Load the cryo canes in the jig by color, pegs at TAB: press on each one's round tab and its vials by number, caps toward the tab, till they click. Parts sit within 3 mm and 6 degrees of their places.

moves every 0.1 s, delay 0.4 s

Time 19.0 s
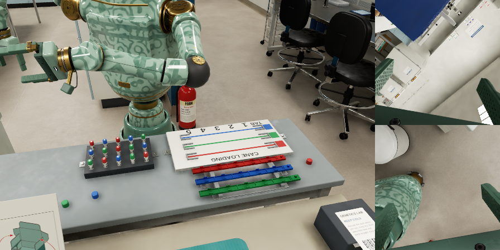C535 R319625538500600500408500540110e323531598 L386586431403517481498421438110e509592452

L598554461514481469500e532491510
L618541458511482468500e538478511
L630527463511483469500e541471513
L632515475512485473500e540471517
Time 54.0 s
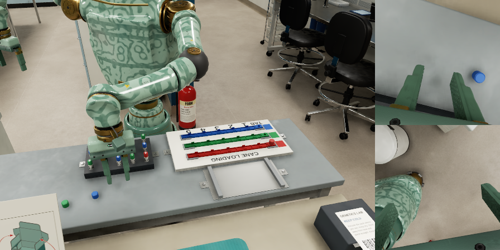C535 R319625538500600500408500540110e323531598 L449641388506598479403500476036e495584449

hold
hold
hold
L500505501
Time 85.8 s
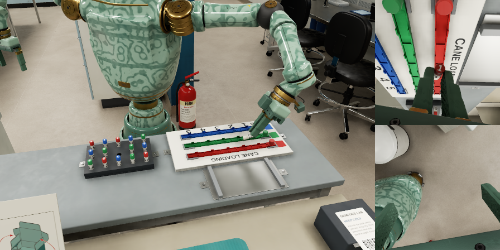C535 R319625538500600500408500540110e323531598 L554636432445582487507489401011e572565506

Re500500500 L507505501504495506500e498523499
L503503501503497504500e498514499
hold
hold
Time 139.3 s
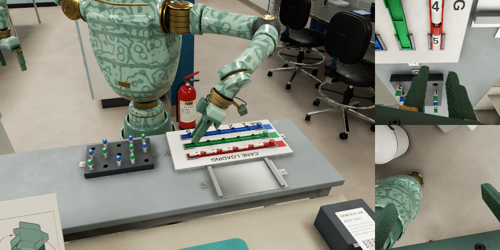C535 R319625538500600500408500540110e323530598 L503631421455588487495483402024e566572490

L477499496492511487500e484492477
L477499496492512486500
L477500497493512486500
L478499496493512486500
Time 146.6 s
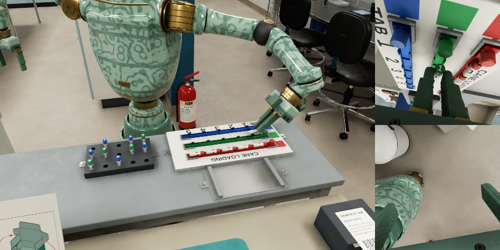C535 R319625538500600500408500540110e323530598 L558639445435575486520499402011e574583521

L498504500
L497503499
L498503500
L499503500
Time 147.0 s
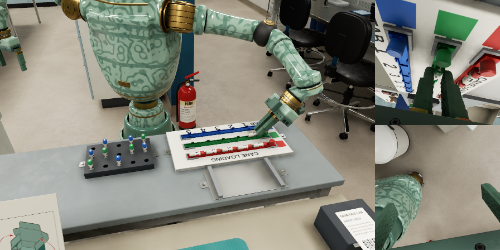C535 R319625538500600500408500540110e323530598 L558643445435575487520500402011e574584519

hold
L500502500500501500512
hold
hold
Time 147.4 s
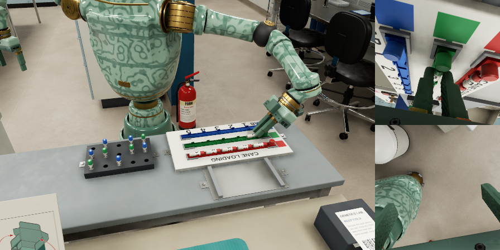C535 R319625538500600500408500540110e323530598 L558644445435575487520500402011e573584519

hold
L500498501
L500494501
L501491501
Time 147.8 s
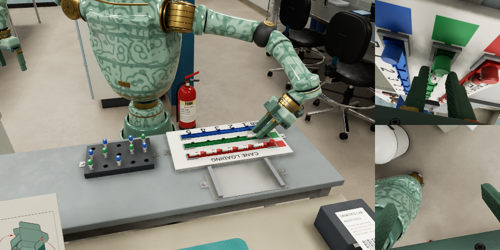C535 R319625538500600500408500540110e323530598 L558645444435575487519500402023e573584519

L501492500
hold
hold
L500499500500500500477
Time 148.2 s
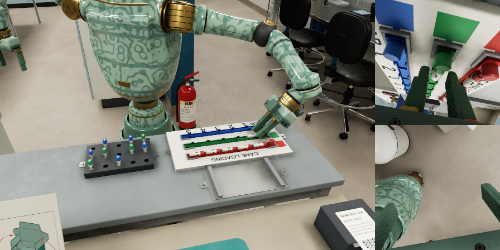C535 R319625538500600500408500540110e323530598 L558643445435575487519500402023e574584519

hold
hold
hold
L500501500
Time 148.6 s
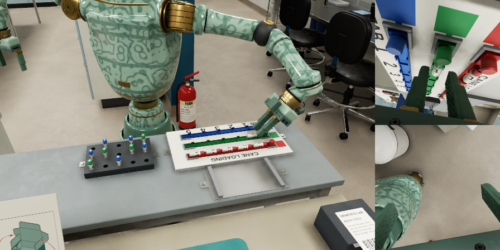C535 R319625538500600500408500540110e323530598 L558642445435575487519500402022e574584519

L499503500500500499500
L499506500e499506501
L499508500500500499500e499505501
L498510501
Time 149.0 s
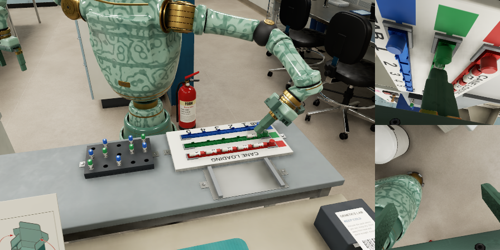C535 R319625538500600500408500540110e323530598 L558642445435575487519500402000e574584519

L498511501501500498500
L498512501
L498512501502500499500
hold
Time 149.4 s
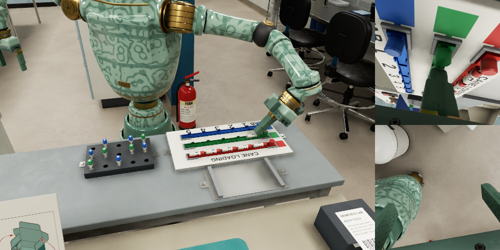C535 R319625538500600500408500539110e323531598 L558643445436576486519499402000e573585519

hold
L500505501501500500500
L501499501501500501500
L501492501
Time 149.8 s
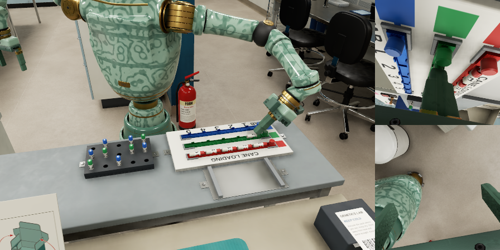C535 R319625538500600500408500540110e323531598 L558643445436576486520499402000e574584519

L499485500499501499500
L496477500497504495500
L492473500495508491524
L485479499494510488500
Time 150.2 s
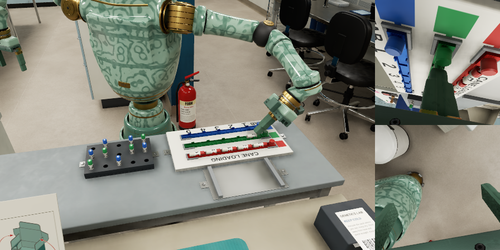C535 R319625538500600500408500540110e323531598 L558642444436575487520500402000e574584520

L478489498493512487500e500499504
L471496497493512487500e499502501
L466498496493512487500e500501500
L462499497492512486500e499499494
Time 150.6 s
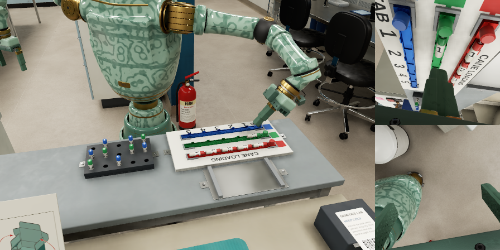C535 R319625538500600500408500540110e323531598 L554632444444582488510492401024e574581523

L461500497492512486500e500497492
L460499497492512487500e499496487
L461499497493512487500e499496483
L461499496493511487500e498494477
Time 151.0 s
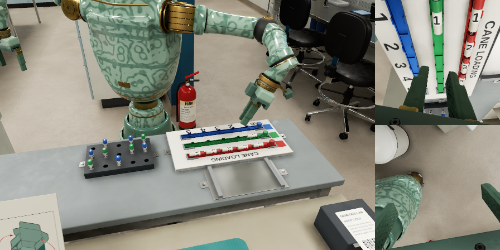C535 R319625538500600500408500540110e323531598 L541631443459590487490481402024e574582522

L460500497493511487500e497491472
L460500497493512487500e494490467
L461499497492512487500e492490464
L462499497492512487500e488488458
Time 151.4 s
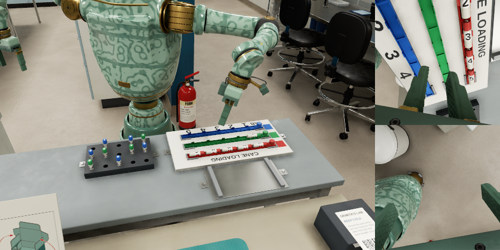C535 R319625538500600500408500540110e323530598 L524631442475595482469475408024e574579515

L462500497493511486500e483489454
L461500497493511486500e477489449
L460499497492512486500e472489448
L460500498492512487500e465487448
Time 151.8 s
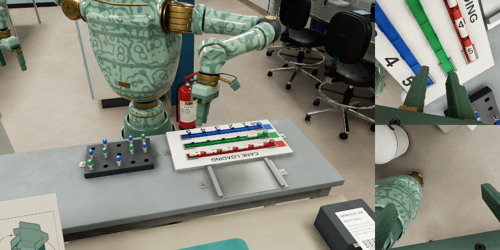C535 R319625538500600500408500540110e323531598 L507631441490596474449473419024e570575499

L461501498493512487500e457489449
L461502497493512486500
L461504497493512486500
L463505498492512487500
